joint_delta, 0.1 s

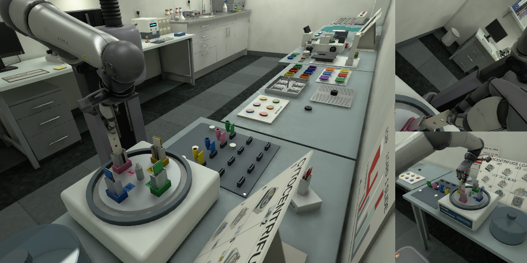R joints 138 42 21 78 -38 -111 -165, 406 -324 225, -7 1 -100, -99 13 7, 0, tips 13 34 105, 14 43 105, 6 37 55, -9 36 48. Torso joints 721. Base. Camera 855 -568 489, -52 67 -52, 81 59 -5

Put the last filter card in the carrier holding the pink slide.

R499499501499501500500500t502510497i501494498m500500500r500500500 B500500500
